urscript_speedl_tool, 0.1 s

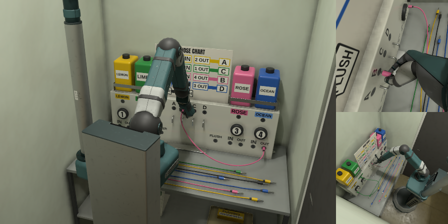R 94 825 1638, -35 58 74, 70 68 -20, 6, tips 15 32 124, 15 62 125, 6 43 74. Base. Camera 1072, 0 45 89, 100 -1 0

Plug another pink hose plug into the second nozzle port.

speedl(in_tool([0.000, 0.000, 0.000, 0.00, 0.00, 0.00]), a=5)
rq_move(250)
set_thumb([0.001, -0.040, 0.000])
set_index([-0.009, -0.012, 0.000])
set_middle([0.000, 0.000, 0.000])
set_base([0.000, 0.000, 0.00])
